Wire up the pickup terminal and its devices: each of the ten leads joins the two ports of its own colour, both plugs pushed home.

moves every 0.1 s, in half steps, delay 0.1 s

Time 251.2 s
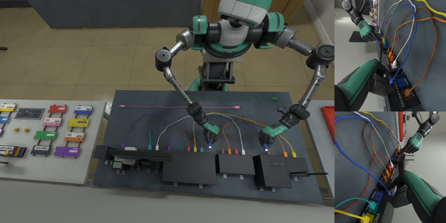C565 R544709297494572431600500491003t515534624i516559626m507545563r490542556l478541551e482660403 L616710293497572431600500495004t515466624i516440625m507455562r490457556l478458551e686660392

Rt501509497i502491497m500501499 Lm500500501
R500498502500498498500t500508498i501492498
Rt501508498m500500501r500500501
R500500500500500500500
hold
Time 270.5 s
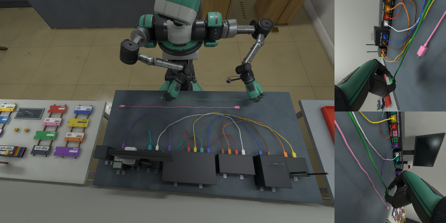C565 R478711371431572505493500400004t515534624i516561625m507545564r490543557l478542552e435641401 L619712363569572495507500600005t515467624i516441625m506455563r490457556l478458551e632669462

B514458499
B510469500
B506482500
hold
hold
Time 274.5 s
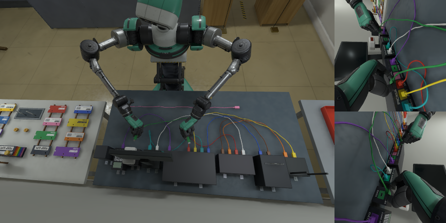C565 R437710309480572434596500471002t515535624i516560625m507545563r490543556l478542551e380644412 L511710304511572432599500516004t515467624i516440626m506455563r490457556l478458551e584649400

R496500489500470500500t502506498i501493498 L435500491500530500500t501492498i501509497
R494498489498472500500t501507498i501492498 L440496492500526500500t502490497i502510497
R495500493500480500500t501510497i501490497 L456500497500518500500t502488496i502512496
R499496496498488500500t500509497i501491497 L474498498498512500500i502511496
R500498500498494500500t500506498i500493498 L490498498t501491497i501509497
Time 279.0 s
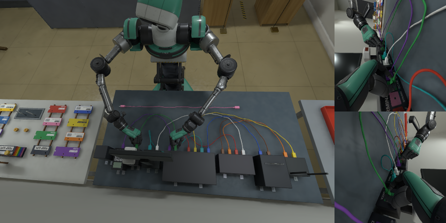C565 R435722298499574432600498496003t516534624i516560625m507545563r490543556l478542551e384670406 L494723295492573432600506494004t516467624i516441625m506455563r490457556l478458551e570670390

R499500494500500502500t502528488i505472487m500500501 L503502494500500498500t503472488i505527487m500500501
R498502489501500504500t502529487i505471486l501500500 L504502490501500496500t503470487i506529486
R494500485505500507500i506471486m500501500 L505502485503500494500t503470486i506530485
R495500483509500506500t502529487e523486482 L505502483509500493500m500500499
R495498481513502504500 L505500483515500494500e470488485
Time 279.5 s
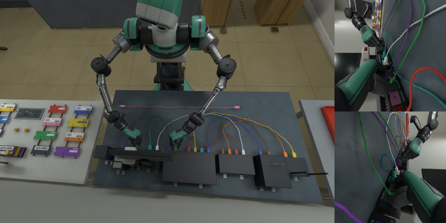C565 R435722298498575434600500497002t516535624i516560625m507545563r490543556l478542551e385670405 L495723294493574433600503493003t516465624i516441625m507455563r490457556l478458551e568670389

R495498481514502500500 L503498482515498496500
R494500485500502500500 L503500484498498500500
R494510487484500501500 L504512488484498501500
R494514489477500502500 L506514489478500500500
R494510487482502501500 L506512487482500499500t501472487
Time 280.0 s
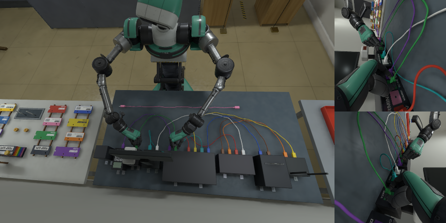C565 R435722297497577436600502497002t517535624i516560625m507545562r490543556l478542551e388668403 L495722293494576435600502493002t517465623i516441625m507455562r490457556l478458551e566669388

R494506485494502501500 L504506487494498499500
R494500485504502501500 L505502485504498501500
L505500485506498501500
hold
Rt500529487i506471485
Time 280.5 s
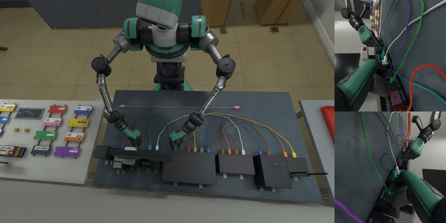C565 R435722297496574432600502497002t517535624i516560625m507545562r490543556l478542551e386669404 L495723293494573432600502493002t517465623i516441625m507455562r490457556l478458551e568670389

hold
hold
hold
L505500483510498500500
L505496481518498499500
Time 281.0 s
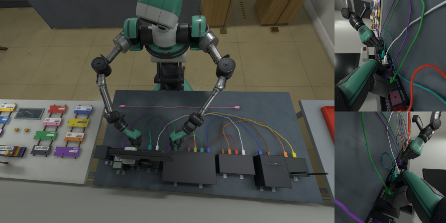C565 R435722296496574432600502497002t516535624i516560625m507545562r490543556l478542551e386669404 L495723293494574433600502493002t517465623i516441625m507455562r490457556l478458551e567670389

Lt500472487
R496504489
L504506488490498500500
L504510488480500501500
L506510491480500501500
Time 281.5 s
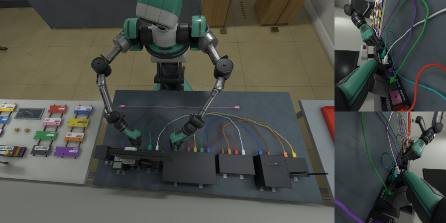C565 R435722296496574433600502497002t516535624i516559625m507545562r490543556l478542551e386669404 L495722292495578437600502493003t516465623i516441625m507455562r490457556l478458551e565669388

L506508491486498500500
L504504488498498500500
L504502488506498499500
hold
L504502488
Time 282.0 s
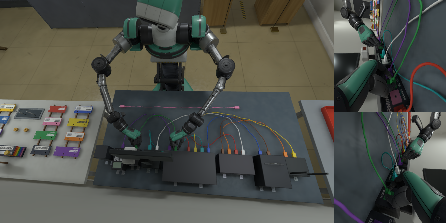C565 R435722296496574432600502497002t516535624i516559625m507545562r490543556l478542551e386669404 L495723292494573432600501493003t515465623i516441625m507455562r490457556l478458551e567670389

L504502488500500500500
hold
hold
hold
R496504487 L502502486
L503502484
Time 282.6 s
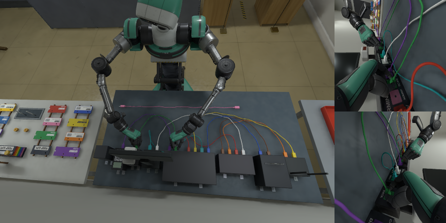C565 R435722296496574433600502497002t516535624i516559625m507545562r490543556l478542551e386669404 L495723292494574433600502493003t516465623i516441625m507455562r490457556l478458551e567671389

R496504487
R496504487
Rt499522491i504477490 Lt500478491i504524489
R496504489t499508498i501492498 Lt500492498i501509497
R497504491t500499500i499500500 L504502488t500501500i500499500
R499504496t499499500i498501500 L501502492t500501500
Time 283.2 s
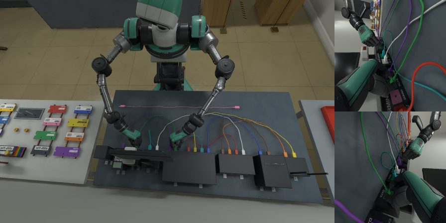C565 R435722296496574432600502496003t516535624i517560625m507545562r490543556l478542551e387669404 L495723292494574433600502493004t516466624i516440625m507455562r490457556l478458551e566671388

R498502498t499498500i499501500 L501502496t499502500i499499500e502490500
R499500504t500498500i500501500 L499502504t499502500i499499500
R501498506t500497499i500502499 L499498506t500504500i500497500
Rt500498500i500502499 Lt500503500
R500498502 L500496502m500500502r500501501l500501501
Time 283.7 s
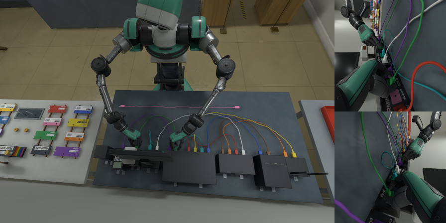C565 R435722296496574432600502496008t516531623i516563625m507545562r490543556l478542551e386669404 L495723292494573432600501493009t516470624i516437626m507455562r490457556l478458551e567669388

R499494504t500498501m500499505r500499502l500499501 L499494506m500501503r500501502
R500488510i500500501m499499506r500498506l500498505 L500490510
R503476521t499498500i499501501r500499505l500499504 L503478521i499499500m500500502r500501504l500500503
R503466531t499497500i499502501r500499503l500500505 L503466531t499503501i499498500m500500502l501501503
R501458541m500500502r500498504l501499504e468462525 L501456541i499498500m500501507r500501503
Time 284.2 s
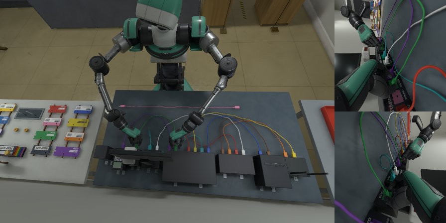C565 R435719299496573432600502496011t515529624i515565625m506544568r490541561l478540555e383667406 L495720295495573432600501493011t516471624i516435626m507456565r490458559l478459553e569667389

R503454545m500500502l501499504 L503454545r500500502l501502504
R502460539t500499500m500500502 L502460539r500500502
R502470527m500500502r500500502 L501470529m500500502r500500502e516466513
R502486514m500500502l500500501 L502486514m500500502r500500502l500500502e505480505
Rm500500502r500501501 L499494504r500500502e502494502
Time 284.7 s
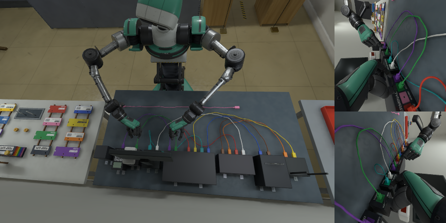C565 R435710308496573432600502496014t515527624i515567626m506544570r490539565l479539559e376659412 L496710304495573432600501493014t515474625i515433626m507457572r490459563l479461558e577658394

Rm500500502r500501501 Lr500500502
Rm500500502 Lm499499501
R500498502m500500502 L500498502r500501501
R501498508m500500502 L501498508r500501501
R500498514 L502498514
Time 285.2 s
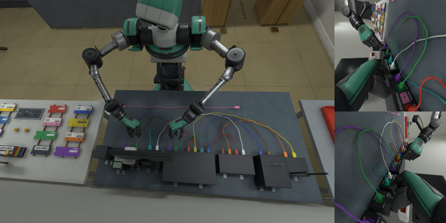C565 R436710308496574432600502496014t515526624i515567626m506544573r490540566l479539560e376658412 L496710304494574433600501493015t515474625i515433626m506457574r490459565l478461559e577657394

R502498525 L502498525
R501500533 L503500533
R501500531 L501500531
R500498522 L500498522
hold
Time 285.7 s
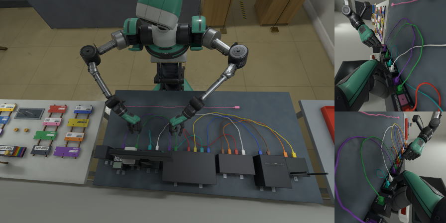C565 R436709315496573432600502496014t515526624i515567626m506544574r490540566l479539560e373657416 L496710311494573432600502493015t515474625i515433626m506457574r490460566l479461559e581655397

R499502504
L500500500
hold
R500498500 B500499500
B501492500
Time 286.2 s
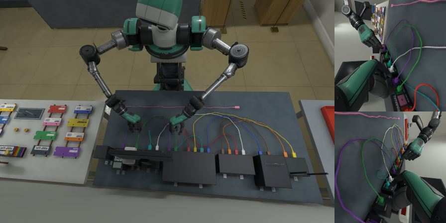C565 R436710316496574432600502496014t515526624i515567626m506544574r490540566l479539560e372657417 L496711312494574433600501493015t515474625i515433626m506457574r490460566l479461559e582655397

B503480500
B506465500
B508452500
B510443500
B510438500
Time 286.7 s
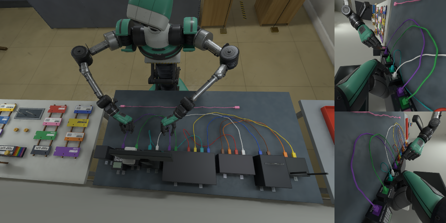C565 R421710314496574432600502496014t515526624i515567626m506544574r490540566l479539560e359657416 L481711310494574433600502493015t515474625i515433626m506457574r490460566l479461559e569655396

B510438500
B509442501
B508450501
B506461500
B504474500
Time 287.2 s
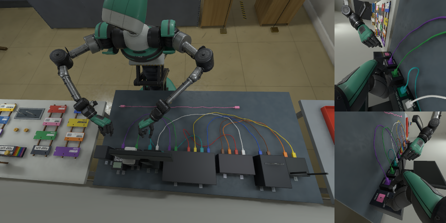C565 R390710311496574432600502496014t515526624i515567626m506544574r490540566l479539560e329657413 L450711307495574433600501494015t515474625i515433626m506457574r490460566l479461559e538655394

B502488500
L508498501
hold
hold
hold
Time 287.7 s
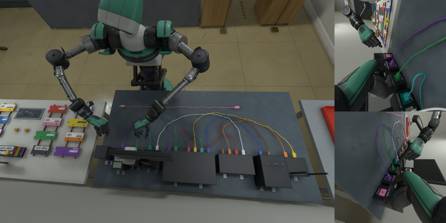C565 R387709311496574432600502496014t515526624i515567626m506544574r490540566l479539560e322657412 L447710307495574432600502494015t515474625i515433626m506457574r490460566l479461559e532655393

hold
R501500504500504500500 L510500504500496500500
R506498511500508500500 L527500510500492500500
R509498520500514500500 L548498518500486500500
R508498528500520500500 L565498525500480500500
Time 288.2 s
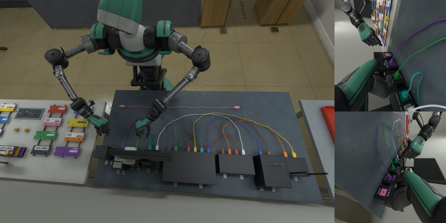C565 R387710312493574433600502492014t515526624i515567626m506544574r490540566l479539560e322655413 L450711308497574432600501497015t515474625i515433626m506457574r490460566l479461559e533654394

R510498536500526502500e498458514 L582498532500474500500
R514500541500530500500e496476513 L595500536500470498500
R516500541500532500500e492494513 L601500537500468498500
R514500541498532500500 L601500537500468500500
R514498539498532500500 L599500537500468500500
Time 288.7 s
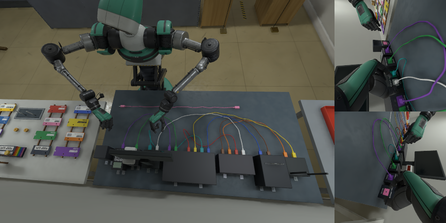C565 R389710322477573436595503469014t515526624i515567626m506544574r490540566l479539560e321649416 L473710317514573433598501522015t515474625i515433626m506457574r490460566l479461559e546652408

R512498538498532500500 L601500537500468498500
R514498539500532500500 L602500535500468498500
R514500539500534500500 L602500535500468498500
R514500539500532500500 L602500535500468498500
R514500539498532500500 L602500535500468498500
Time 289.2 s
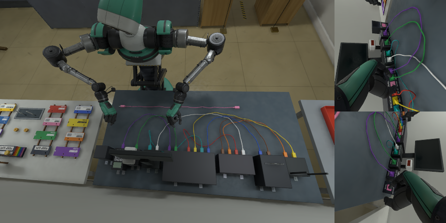C565 R392710332460573445582502443014t515526624i515567626m506544574r490540566l479539560e321652415 L500710326532573440588501548015t515474625i515433626m506457574r490460566l479461559e558660428

R514500541498532500500e522494475 L599502537500468500500
R512502540500532500500e527494472 L599502537500468500500
R512502538500532500500e531494469 L602504535502468498500e503532565
R514506539500532502500e534496465 L602506535502468498500
R514508539500532502500e538498464 L600508533500468498500
